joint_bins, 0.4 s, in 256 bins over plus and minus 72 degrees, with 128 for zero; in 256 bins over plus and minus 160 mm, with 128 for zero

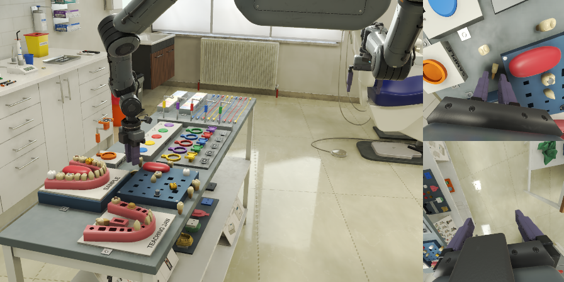R joints 32 -2 -3 69 2 -101 2, 605 -213 305, 0 0 -100, 0 -100 0, 94. L joints 0 52 -27 55 -48 -17 -153, 273 576 52, 0 0 -100, -51 -86 0, 24. Torso joints 785. Base. Camera -1032 -28 690, 91 22 -37, 24 -97 3

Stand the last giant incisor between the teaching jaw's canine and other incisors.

128 128 128 128 128 128 128 255 138 120 119 108 134 134 119 65 128 128 128 128
